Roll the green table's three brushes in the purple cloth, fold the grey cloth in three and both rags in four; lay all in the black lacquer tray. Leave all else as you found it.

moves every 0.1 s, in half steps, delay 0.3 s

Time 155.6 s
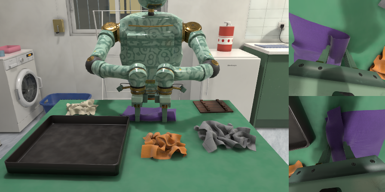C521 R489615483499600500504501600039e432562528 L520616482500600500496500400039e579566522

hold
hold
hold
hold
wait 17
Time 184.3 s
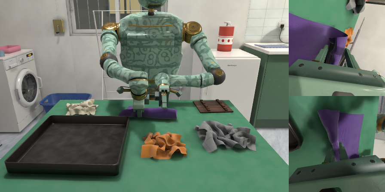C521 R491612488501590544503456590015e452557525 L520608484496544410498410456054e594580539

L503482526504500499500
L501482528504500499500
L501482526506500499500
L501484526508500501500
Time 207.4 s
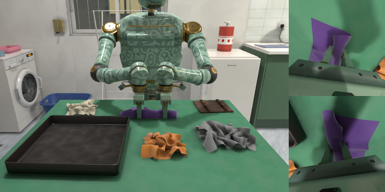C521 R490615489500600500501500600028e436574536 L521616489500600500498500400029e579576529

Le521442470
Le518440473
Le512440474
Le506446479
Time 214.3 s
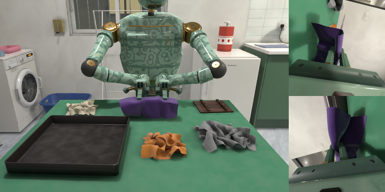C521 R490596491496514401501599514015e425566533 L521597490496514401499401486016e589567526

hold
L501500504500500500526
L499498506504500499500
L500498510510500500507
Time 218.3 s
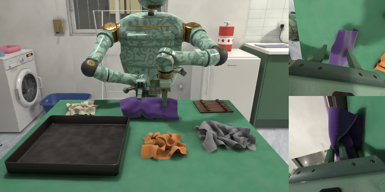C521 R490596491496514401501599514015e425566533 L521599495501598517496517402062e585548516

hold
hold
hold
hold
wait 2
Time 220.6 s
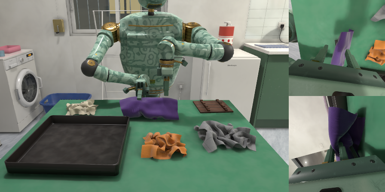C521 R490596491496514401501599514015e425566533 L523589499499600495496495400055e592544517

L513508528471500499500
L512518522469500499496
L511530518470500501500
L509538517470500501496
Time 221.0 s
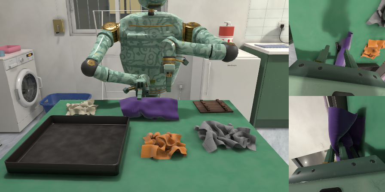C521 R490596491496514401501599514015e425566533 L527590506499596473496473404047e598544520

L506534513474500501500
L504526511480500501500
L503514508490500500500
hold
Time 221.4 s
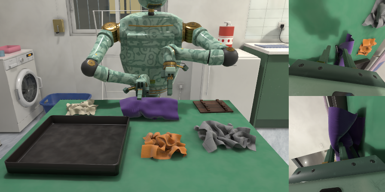C521 R491596491496514401501599514015e425566533 L529597510498587452497452413039e600551523

hold
L498500502500500500500
hold
hold
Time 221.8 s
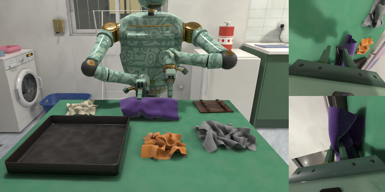C521 R490596491496514401501599514015e425566533 L529599511498584446497446416039e600555524

L500500500
R500498500
R500492500
R498484500502500500500
R498476500506500499500
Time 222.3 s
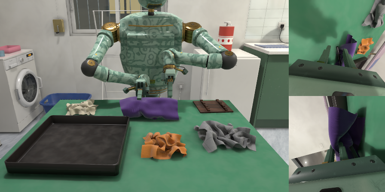C521 R490596491496514401501599514015e425566533 L529600511498584446497446416039e600555524

R500472500506500499500
R502470502506500501500
R500468502506500501500
R500468500506500499500
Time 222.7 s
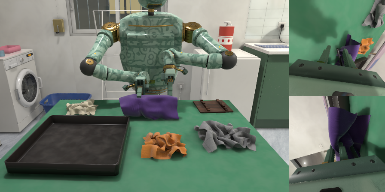C521 R490592491496517402501599517015e424565532 L529600511498584446497446416039e600555524

R500470500506500499500e495484493
R500474500
R500482500502500500500
R500488502502500500500
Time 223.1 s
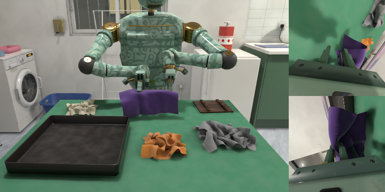C521 R490586491496522403501598522015e422563532 L529600511498584446497446416039e600555524

hold
hold
R500500500
hold
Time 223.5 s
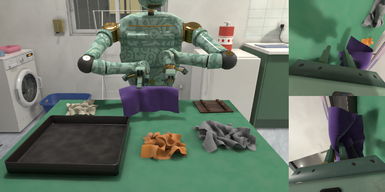C521 R490582491496524403501597524015e422561531 L529600511498584446497446416039e600555524

hold
hold
hold
hold
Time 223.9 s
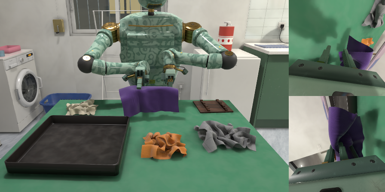C521 R490582491496524403501597524015e422561531 L529600511498584446497446416039e600555524

hold
hold
hold
hold
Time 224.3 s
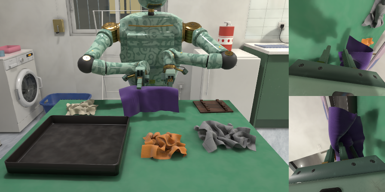C521 R490582491496524403501597524015e422561531 L529600511498584446497446416039e600555524

hold
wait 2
L495496497499494504500
L491492494499488508496
L488488492498484513500
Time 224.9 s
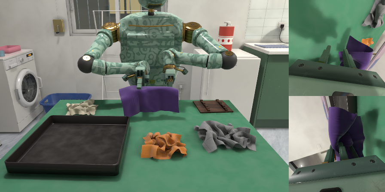C521 R490582491496524403501597524015e422561531 L529600511498584446497446416039e600555524

L486488488498480514500
L483488487498478514500e485508495
L481486487497478515496
L481486487497478517500
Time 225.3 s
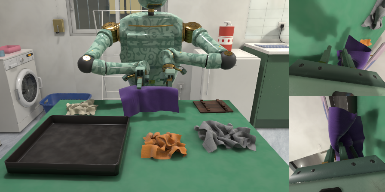C521 R490582491496524403501597524015e422561531 L527598510497583445507445417035e599555524

L483486487497480515500
L488490492498484511500
L491492494499488508500
L493494497499494506500
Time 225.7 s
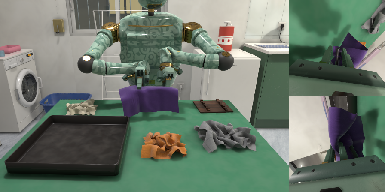C521 R490582491496524403501597524015e422561531 L524596506497582443527446420031e595556522

L498498500
hold
hold
L499506496500500500497
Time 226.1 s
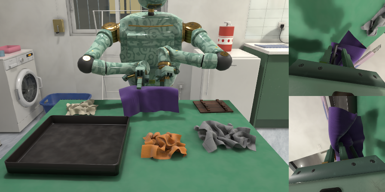C521 R490582491496524403501597524015e422561531 L521594505497581442538447424031e593556521

L498514488
L495520485
L495522481
L495524481
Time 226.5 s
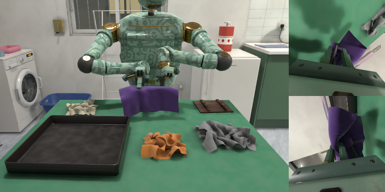C521 R490582491496524403501597524015e422561531 L521595504497581442538447424028e593556522

L495522483
L496516487
L497510492
hold
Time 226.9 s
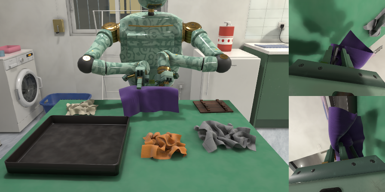C521 R490582491496524403501597524015e422561531 L520600500497581442538447424028e593559523

L500500500
hold
L500500500500500500492
hold
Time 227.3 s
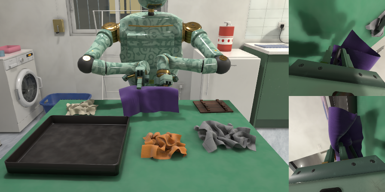C521 R490582491496524403501597524015e422561531 L519602498497581442538447424028e593561524

hold
hold
L500498502500500500493
hold
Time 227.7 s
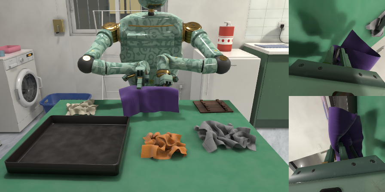C521 R490582491496524403501597524015e422561531 L519603498497581442538447424020e593561524

L500498500
hold
L500500500500500500495
hold
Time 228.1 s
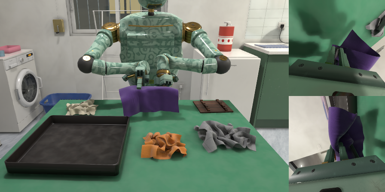C521 R490582491496524403501597524015e422561531 L519602498497581442538447424013e593561524

L500498502500500500496
L500498502
L500500500500500500492
L500500500
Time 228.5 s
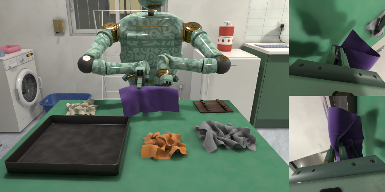C521 R490582491496524403501597524015e422561531 L519602498497581442538447424012e593561524

hold
hold
hold
hold
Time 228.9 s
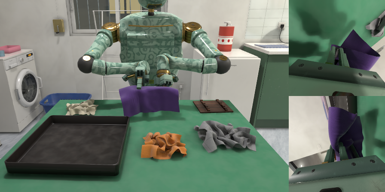C521 R490582491496524403501597524015e422561531 L519602498497581442538448424012e593561524

hold
L505500503
L511500506
L516502507
L520504509
L522504508
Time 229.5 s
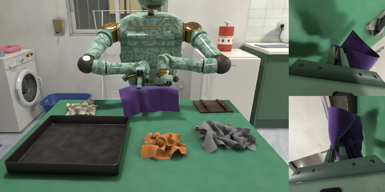C521 R490582491496524403501597524015e422561531 L520603498497581442538447424012e593561524

L524504510
L526506510
L526506510
L526506510
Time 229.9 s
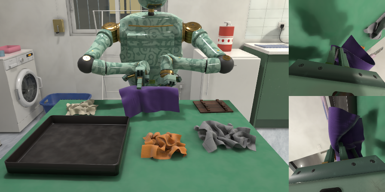C521 R490582491496524403501597524015e422561531 L524603500496581442538448424012e598561526

L524504510
L522504508
L519504507
L516504507
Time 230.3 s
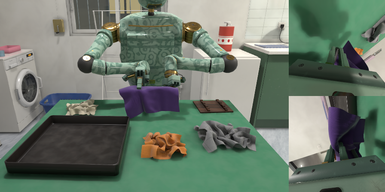C521 R490583491496524403501597524015e422561531 L530604502496581442538448424012e603561529

L513502506
hold
hold
L500500500
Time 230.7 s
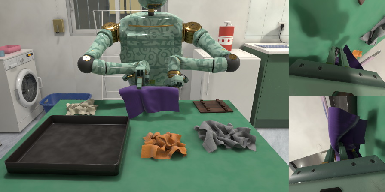C521 R490582491496524403501597524015e422561531 L534605503496581442538448424012e607560531

hold
hold
hold
hold
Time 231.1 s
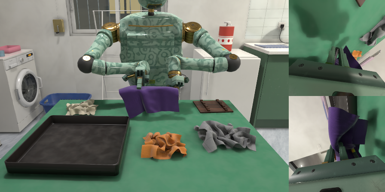C521 R490582491496524403501597524015e422561531 L534605503497581442538448424012e608560532

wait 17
L507500503502500500500
L513502506504500501500
L516502507507502503500
L517504507509502503500
L522504508510502500500
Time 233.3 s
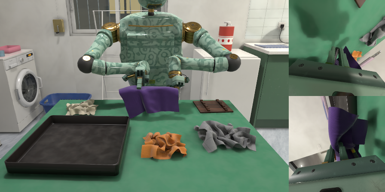C521 R490582491496524403501597524015e422561531 L535605504497582443538448423012e609560532

L524504510513502502500
L526504510513502504500
L526504510513502502500
L526502512513502502500
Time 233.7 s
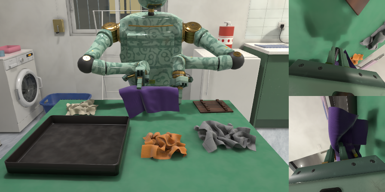C521 R490582491496524403501597524015e422561531 L540606505494586449538454419012e614558535

L528502511513502502500
L528504511514504502500
L528502509514504502500
L528500507514502502500
